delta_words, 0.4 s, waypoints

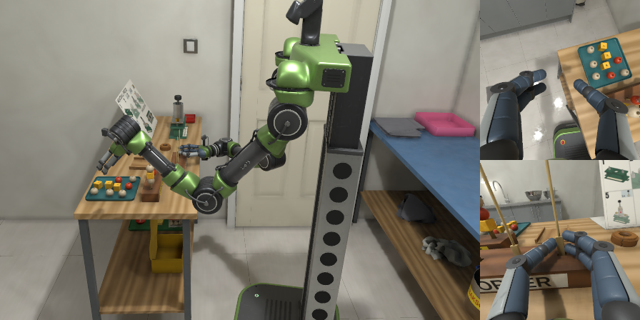R -257 842 1877, -100 0 -6, -6 0 100, 8, tips 0 -13 146, 12 12 147, -12 13 146. L -446 674 1352, -55 82 17, 31 0 95, 42, tips 0 30 145, 12 -29 147, -12 -29 147. Base. Camera 904, 2 42 91, 100 -4 0

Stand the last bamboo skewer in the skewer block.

R right 0 tipaway 0 open 1t500498500i500502500m500502500 L right 0 open 1t500500501i500499500m500499500
